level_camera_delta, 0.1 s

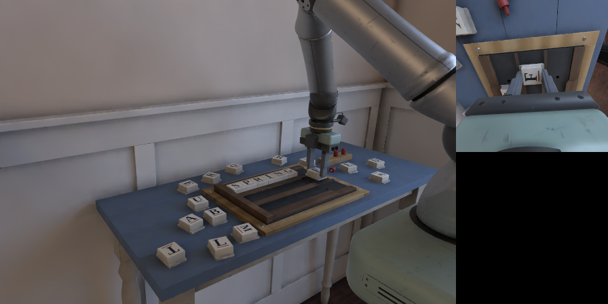R 271 365 949, 1 100 0, 58 -1 -82, 39. Base. Camera 1212, 0 31 95, 100 -1 0

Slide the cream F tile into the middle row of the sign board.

R501509500500500500491 B500500500
